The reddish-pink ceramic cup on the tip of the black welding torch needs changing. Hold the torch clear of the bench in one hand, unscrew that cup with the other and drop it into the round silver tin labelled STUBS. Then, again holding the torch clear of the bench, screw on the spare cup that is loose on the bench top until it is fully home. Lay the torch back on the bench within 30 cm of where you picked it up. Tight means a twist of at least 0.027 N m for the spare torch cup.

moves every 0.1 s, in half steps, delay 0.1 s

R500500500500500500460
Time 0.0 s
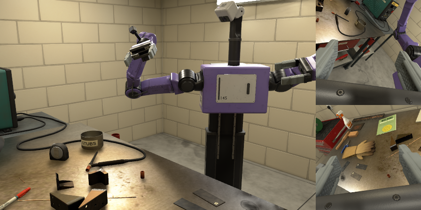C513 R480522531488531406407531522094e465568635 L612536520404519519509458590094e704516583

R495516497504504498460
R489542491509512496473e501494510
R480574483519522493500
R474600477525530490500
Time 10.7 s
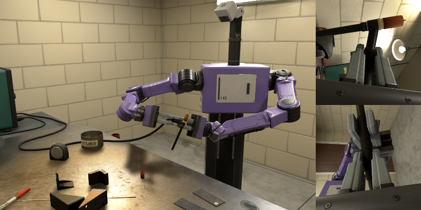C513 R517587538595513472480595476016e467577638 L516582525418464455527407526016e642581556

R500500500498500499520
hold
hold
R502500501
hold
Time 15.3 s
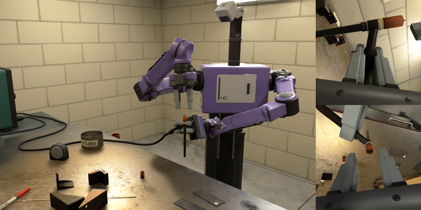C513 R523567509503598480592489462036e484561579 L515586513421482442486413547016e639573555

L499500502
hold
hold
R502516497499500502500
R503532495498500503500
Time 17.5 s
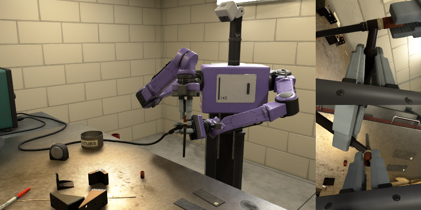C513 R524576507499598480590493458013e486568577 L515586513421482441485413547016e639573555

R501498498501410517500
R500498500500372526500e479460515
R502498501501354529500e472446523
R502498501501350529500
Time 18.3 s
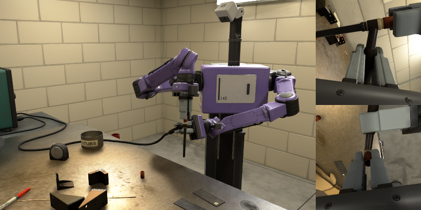C513 R524576507499598480567516572013e482558581 L515586513421482441485413547016e639574555

R502498501503348530500
R502498501503348530500
R500498500502348532500
R500498500502348532500
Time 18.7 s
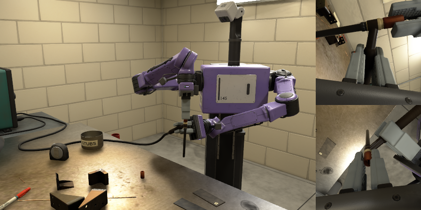C513 R524576507499598480492520598013e481554583 L515586513421482441486413547016e639574555

R500500500500348531500e496484507
R500500500500348531500
R500500500500348531500
R500500500500348531500
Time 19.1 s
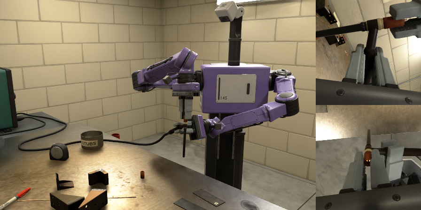C513 R524576508499598480422511561013e480550584 L515586513421482442485413547016e639574555

R501498498500346531500
R501498498501346529500
R503498499501346529500
R503498499501348529500e499486506
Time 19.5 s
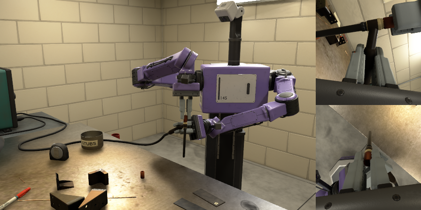C513 R524576507498598480401495485013e480546585 L515586513421482441485413547016e639573555

R502498501501348529500
R502498501503348530500
R502498501503346530500
R500498500503346530500
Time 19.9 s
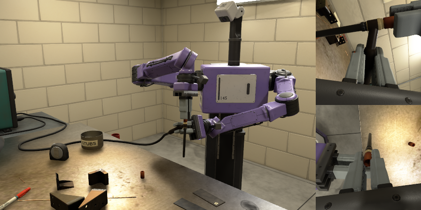C513 R524576508499598480444482419013e479544586 L515586513421482441485413547016e639574555

R500498500503346530500e500488504
R500500500502348532500
R500500500502348532500
R501500498502348532500
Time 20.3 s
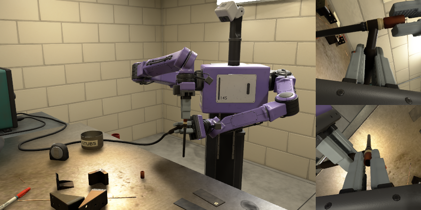C513 R524576508499598480523481405013e479541587 L515586513421482442485413547016e639573555

R501500498502348532500
R501498498500348531500
R501498498501354529500e500492504
R501498498499392521500
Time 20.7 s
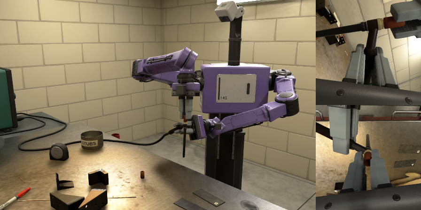C513 R524576508499598481587492451013e480538587 L515586513421482442485413547016e639574555

R500500500500434512500
hold
hold
hold
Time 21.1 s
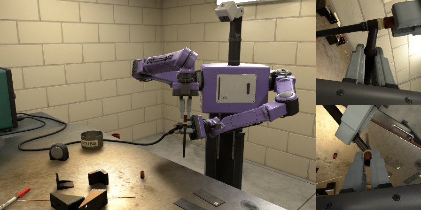C513 R524576508498598481599499487013e480538587 L515586513421482441485413547016e639573555

hold
R503498499498502499511
hold
hold
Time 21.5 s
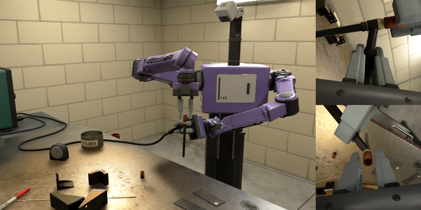C513 R524576507499598480599499488024e480538587 L515586513421482442485413547016e639573555

R500500500
R500500500499508497500
R499500502499544490500
R499500502498586480500
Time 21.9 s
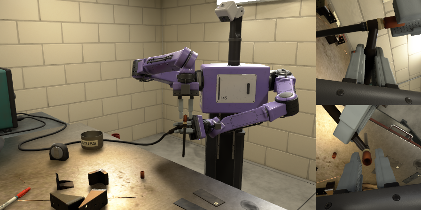C513 R524576507499598480599498486024e480538587 L515586513421482442486413547016e639574555

R499500502499620476500
R500500500499638471500
R500500500497644470500
R500500500497648470500
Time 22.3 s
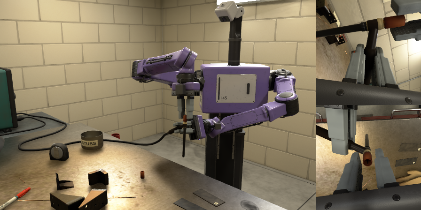C513 R524576508499598480573487433024e480539587 L515586513421482442486413547016e639574555

R499500502497648470500e498518496
R499500502498648468500
R499500502498648468500
R500500500498648468500
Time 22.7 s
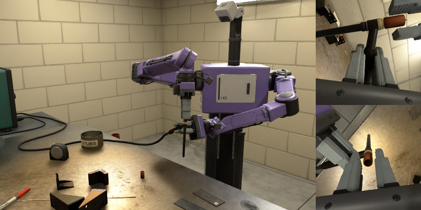C513 R524576508499598480501480402024e479541587 L515586513421482442486413547016e639574555

R500500500498650468500e499522494
R500500500497648470500
R499500502497648470500
R499500502497648470500
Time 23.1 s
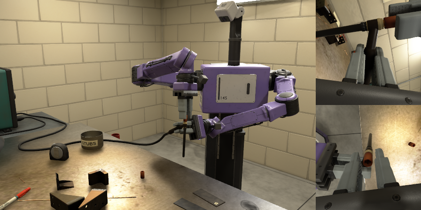C513 R524576508499598480429485431024e479544586 L515586513421482442486413547016e639574555

R499500502498650468500
R500500500498650468500
R500500500498648468500e503520492
R500500500500648469500
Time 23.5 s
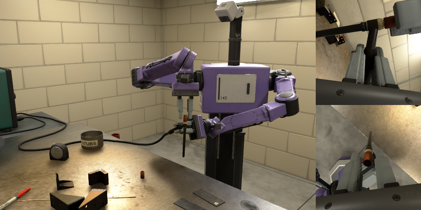C513 R524576508499598480400500503024e479547585 L515586513421482442486413547016e639574555

R500500500500648469500
R500498500498648468500
R502498501497648470500e503528492
R502500501497648470500
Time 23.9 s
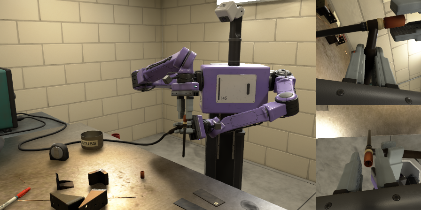C513 R524576508500598480432515572024e479549584 L515586513421482442486413547016e639574555

R500500500499648471500
R500500500500650469500
R500500500498650468500
R500500500498648468500
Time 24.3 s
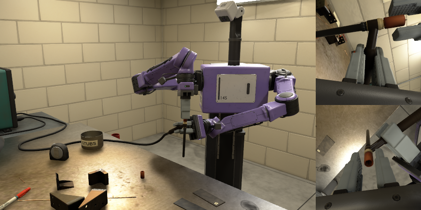C513 R524576508499598480506520598024e480554583 L515586513421482442486413547016e639573555

R500500500497648470500
R500500500498648468500
R500500500498648468500
R500500500498648468500e513534487
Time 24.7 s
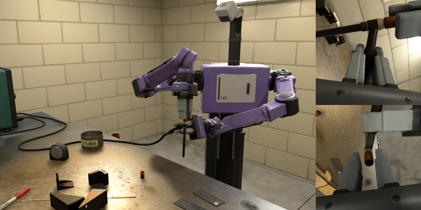C513 R524576508499598479576514564024e481557582 L515586513421482442486413547016e639573555

R500500500500648469500
R502500501499642471500
R499500502499606478500
hold
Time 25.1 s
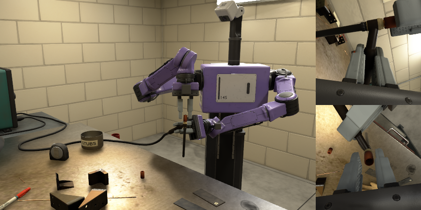C513 R524576508499598480600499492024e483562580 L515586513421482442486413547016e639573555

R499500502
hold
hold
hold
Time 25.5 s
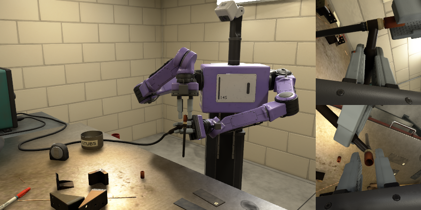C513 R524576508499598480597495474024e483564579 L515586513421482442486413547016e639573555

R500500500500500500476
hold
hold
hold
hold
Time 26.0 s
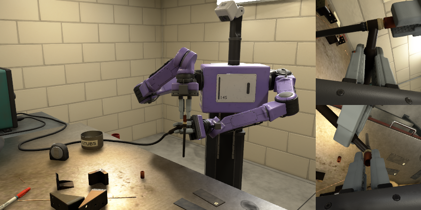C513 R524576508499598480597496474013e483564579 L515586513421482442485413547016e639573555

hold
R502498501499456509500
R502498501501412517500
R502498501501374524500
R500500500502358527500
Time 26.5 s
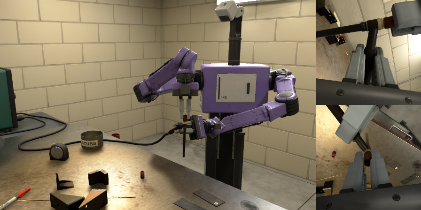C513 R524576508499598480600501499013e483562580 L515586513421482442485413547016e639573555

R500500500503352530500e489476510
R500498500503352530500 Le496502500
R502498501503350530500
R502498501503350530500
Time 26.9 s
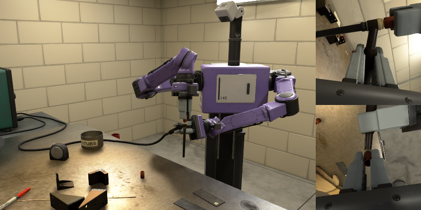C513 R524576508499598480571515569013e481558581 L515586513421482442485413547016e639573555

R502500501502350532500
R499500502502350532500
R500498500502350532500e495480509
R500498500503350530500
